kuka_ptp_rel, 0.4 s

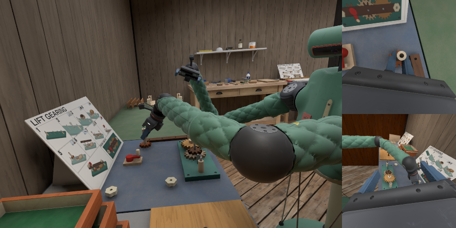R joints 51 40 -8 117 -72 72 -39, 683 -213 315, 22 96 -17, 91 -14 39, 110. L joints 93 23 -88 93 -116 69 53, 916 -79 57, 56 -21 -80, -36 -93 0, 16. Torso joints 480. Base. Camera 760 763 380, 2 -97 -25, -100 0 -7

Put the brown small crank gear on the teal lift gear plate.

L: PTP_REL {A1 1.32, A2 5.74, A3 0.80, A4 9.25, A5 -0.64, A6 4.31, A7 5.57}
L: GRIP(0.0)
